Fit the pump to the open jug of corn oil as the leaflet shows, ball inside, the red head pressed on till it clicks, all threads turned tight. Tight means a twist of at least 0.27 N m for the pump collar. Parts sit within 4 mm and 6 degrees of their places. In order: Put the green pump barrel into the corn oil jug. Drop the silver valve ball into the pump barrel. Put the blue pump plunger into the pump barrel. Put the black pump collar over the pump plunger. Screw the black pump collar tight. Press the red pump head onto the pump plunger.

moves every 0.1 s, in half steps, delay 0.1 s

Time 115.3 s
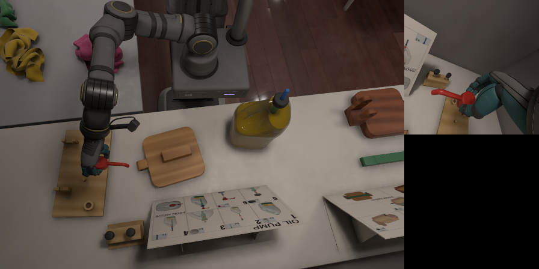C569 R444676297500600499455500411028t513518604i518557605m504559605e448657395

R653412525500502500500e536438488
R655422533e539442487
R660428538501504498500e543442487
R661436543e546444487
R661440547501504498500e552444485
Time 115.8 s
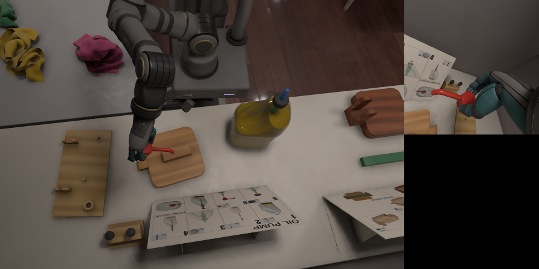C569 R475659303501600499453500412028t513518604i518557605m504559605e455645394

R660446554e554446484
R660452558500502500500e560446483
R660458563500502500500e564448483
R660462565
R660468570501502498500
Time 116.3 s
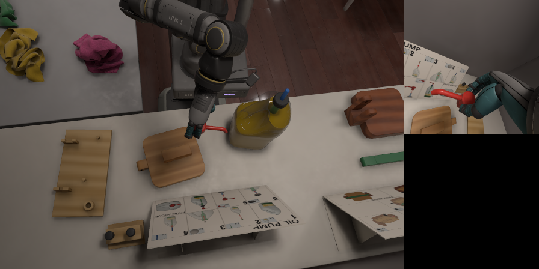C569 R508649314501600499452499412028t513518604i518557605m504559605e466634391

R660472574501502498500
R657478579501504498500
R655484583
R653494586
R649502586
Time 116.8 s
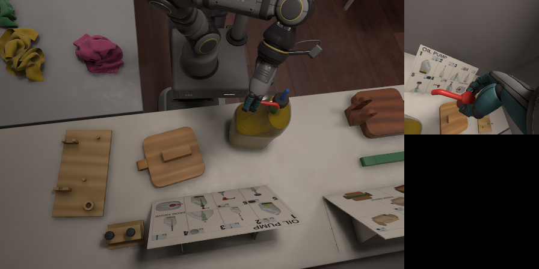C569 R540644329501600499450500413028t513518604i518557605m504559605e483624389

R634512580501502498500
R612520571
R579528552
R550532534
R525524516
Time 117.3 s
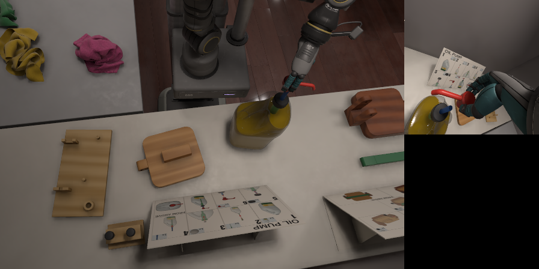C569 R564648344501600499449500414028t513518604i518557605m504559605e502618395

Rt503524493i498486496m500492498
R500504500500500500500t502519495i499489497m500493499
hold
hold
hold
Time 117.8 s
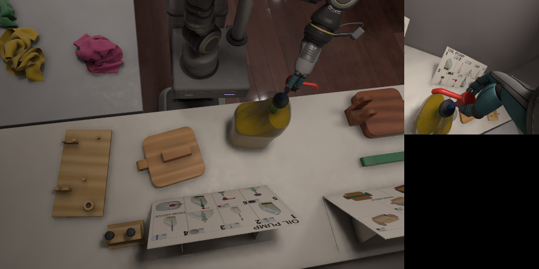C569 R566650345501600499449500414028t513518604i518558605m503560606e504618396

hold
hold
hold
R496498498
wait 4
R497502496
R497506496502498501500
R497512494504496502500
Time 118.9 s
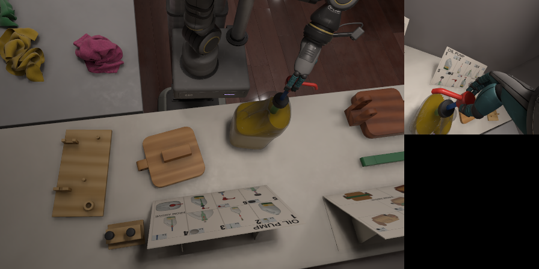C569 R566650345501600499449500414028t513518604i518558605m503560606e504618396

R498514495506494501500
R498514495
R499514497
R498514499
R498516499
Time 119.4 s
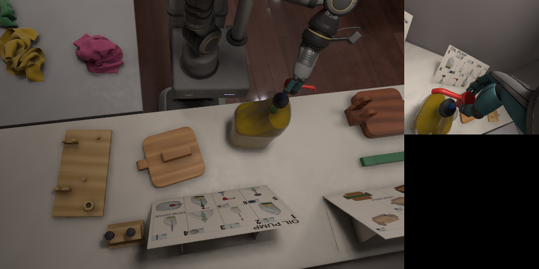C569 R566653344500600502451502413028t513518604i518558605m503560606e503618395

R498516499t502520495i498487496m501492497
R498518499t502522493i498486495m501491496
R498518499t502525492i499484494m501490496
R498518499t502527492
R499522497t502527491i500484495
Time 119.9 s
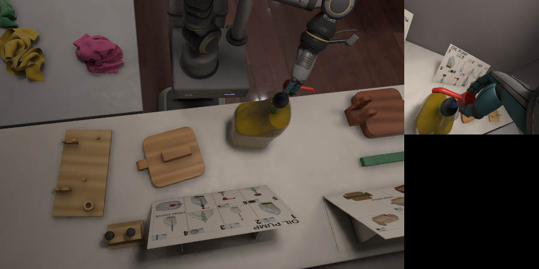C569 R566655345501600502452502413028t513517604i517557605m504559605e503618395

R499524497m500492498
R499526497
hold
R499500497500500500500
hold
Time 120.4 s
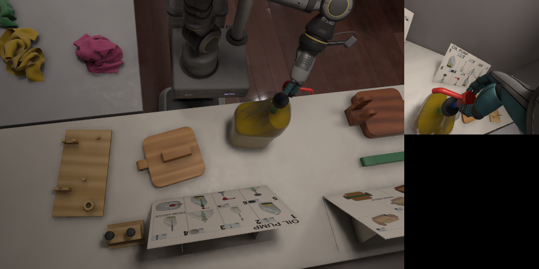C569 R566657345501600502452502413027t513518604i518557605m504559605e502618395

hold
hold
Rt502526492m500490497
hold
R499500497
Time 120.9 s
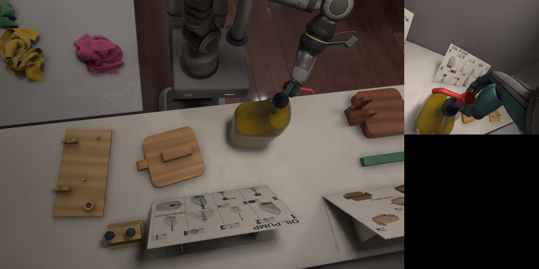C569 R566656344501600502452502413027t513518604i518557605m503559605e503618395

hold
hold
R498500499
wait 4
R499500497
Rt501517496i499489497m500494498
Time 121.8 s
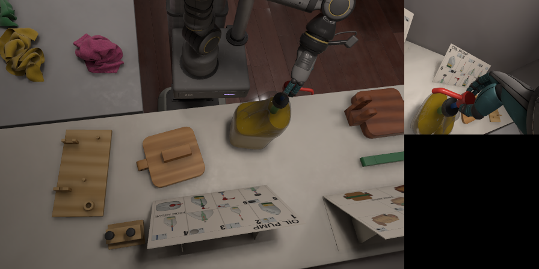C569 R566656344501600502452502413027t513518604i518557605m503559605e503618395

Rt500504500i500497500m500498500
Rt500499500i500501500m500501500
Rt500499500i500502500m500502500
Rt500499500i500502500m500502500
Rt500498500i500502500m500503500
Rt500494500i500507500m500507500
Rt500489500i500513500m500512500
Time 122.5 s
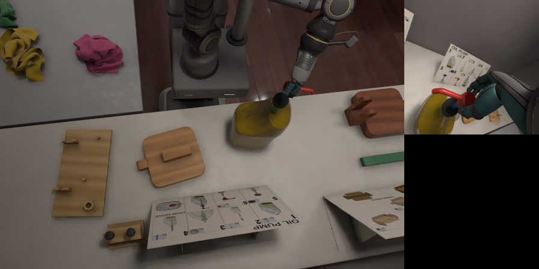C569 R566656344501600502452502413033t513515604i518560605m503562605e503618395

Rt500488500i500515500m500513500
hold
hold
hold
hold
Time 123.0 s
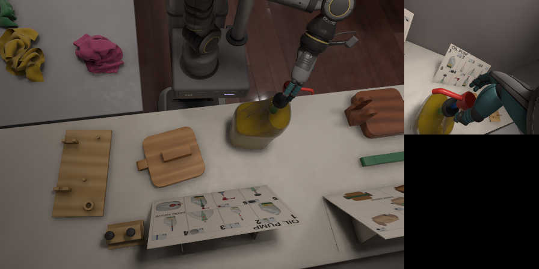C569 R566656344501600502452502413062t513502604i518576605m503576605e503618395

hold
R496492498
R496474500
R489452494
R476430482
R457422467
R433426447
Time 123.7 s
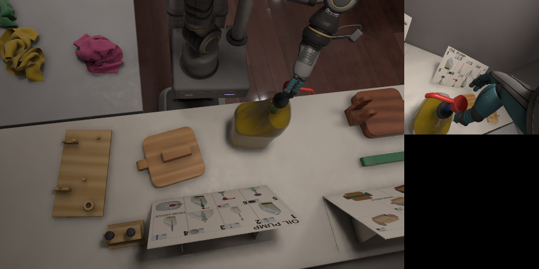C569 R564649343501600502452502413062t513502604i518576605m503576605e503618395

R416440433
R411452430
R418462434
R433470447
R452478462
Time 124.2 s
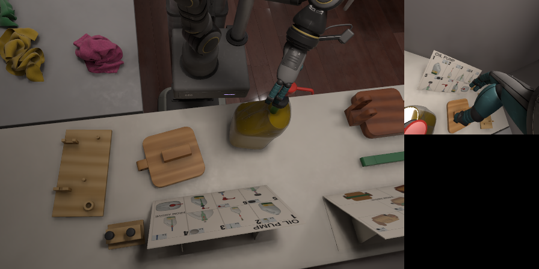C569 R549637331501600502452502413062t513502604i518576605m503576605e496620391

R471486477
hold
hold
hold
hold
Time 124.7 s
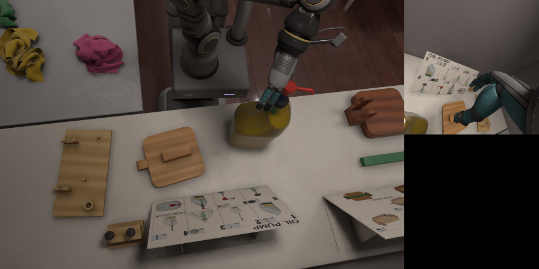C569 R544635327501600502452502413062t513502604i518576605m503576605e494620390

hold
hold
hold
hold
hold
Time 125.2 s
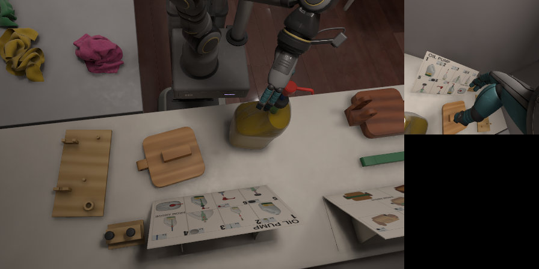C569 R544635327501600502452502413062t513502604i518576605m503576605e494620390

hold
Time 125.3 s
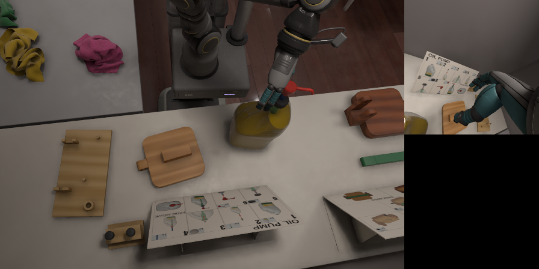C569 R544635327501600502452502413062t513502604i518576605m503576605e494620390

hold
hold
hold
hold
hold
hold
hold
hold
hold
hold
R498500499
done
